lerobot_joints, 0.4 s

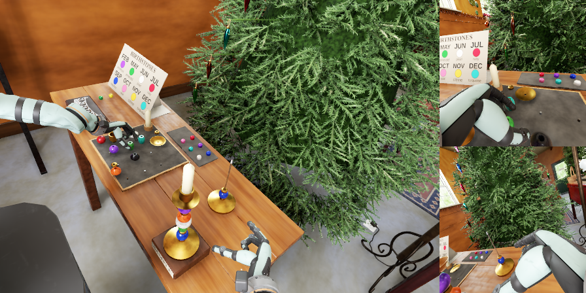R joints 4 40 -9 111 98 -49 43, 432 -174 184, 0 93 -37, 100 0 0, 61, tips 13 -11 103, 13 89 104, 5 36 63. L joints 0 60 -25 107 25 -40 113, 441 350 54, 38 -49 -78, -79 -61 0, 23, tips 13 -14 104, 13 -64 105, 5 -36 62. Torso joints 360. Base. Camera 172 -323 662, 56 52 -64, 76 -63 15
{"right_j1.pos": 4.4, "right_j2.pos": 39.5, "right_j3.pos": -8.9, "right_j4.pos": 110.8, "right_j5.pos": 97.8, "right_j6.pos": -48.6, "right_j7.pos": 43.4, "right_grip.pos": 75, "right_thumb_x.pos": 12.8, "right_thumb_y.pos": -10.6, "right_thumb_z.pos": 103.2, "right_index_x.pos": 13.0, "right_index_y.pos": 88.8, "right_index_z.pos": 103.9, "right_middle_x.pos": 4.8, "right_middle_y.pos": 36.2, "right_middle_z.pos": 63.1, "left_j1.pos": -0.5, "left_j2.pos": 59.6, "left_j3.pos": -24.8, "left_j4.pos": 107.4, "left_j5.pos": 24.8, "left_j6.pos": -40.2, "left_j7.pos": 112.7, "left_grip.pos": 29, "left_thumb_x.pos": 12.8, "left_thumb_y.pos": -14.3, "left_thumb_z.pos": 104.4, "left_index_x.pos": 12.8, "left_index_y.pos": -64.4, "left_index_z.pos": 105.2, "left_middle_x.pos": 5.2, "left_middle_y.pos": -36.4, "left_middle_z.pos": 62.2, "t1.pos": 359.8, "forward.pos": 0.0, "left.pos": 0.0, "turn_left.pos": 0.0}

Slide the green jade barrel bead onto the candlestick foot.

{"right_j1.pos": 4.4, "right_j2.pos": 39.5, "right_j3.pos": -8.9, "right_j4.pos": 110.8, "right_j5.pos": 97.8, "right_j6.pos": -48.6, "right_j7.pos": 43.4, "right_grip.pos": 75, "right_thumb_x.pos": 12.6, "right_thumb_y.pos": -10.3, "right_thumb_z.pos": 103.3, "right_index_x.pos": 13.6, "right_index_y.pos": 89.0, "right_index_z.pos": 104.2, "right_middle_x.pos": 4.8, "right_middle_y.pos": 36.2, "right_middle_z.pos": 62.9, "left_j1.pos": -5.3, "left_j2.pos": 61.6, "left_j3.pos": -21.5, "left_j4.pos": 105.6, "left_j5.pos": 23.3, "left_j6.pos": -34.4, "left_j7.pos": 112.3, "left_grip.pos": 29, "left_thumb_x.pos": 12.9, "left_thumb_y.pos": -14.1, "left_thumb_z.pos": 104.4, "left_index_x.pos": 12.8, "left_index_y.pos": -64.4, "left_index_z.pos": 105.1, "left_middle_x.pos": 4.4, "left_middle_y.pos": -36.4, "left_middle_z.pos": 62.3, "t1.pos": 359.8, "forward.pos": 0.1, "left.pos": -0.1, "turn_left.pos": 0.0}
